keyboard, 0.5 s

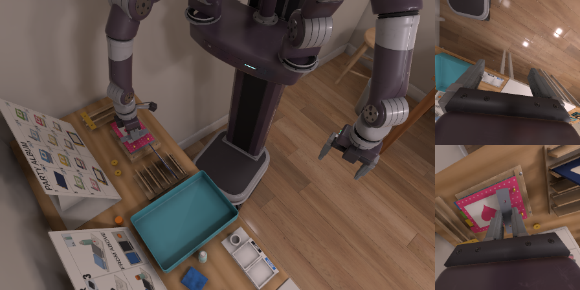R -264 878 616, -1 100 1, 47 1 -88, 21. L 373 656 382, 0 100 0, 82 0 -57, 94. Base. Camera 1765, 5 83 55, 100 -6 0

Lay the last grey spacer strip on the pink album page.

R> d20 f4 s15 q9 x21
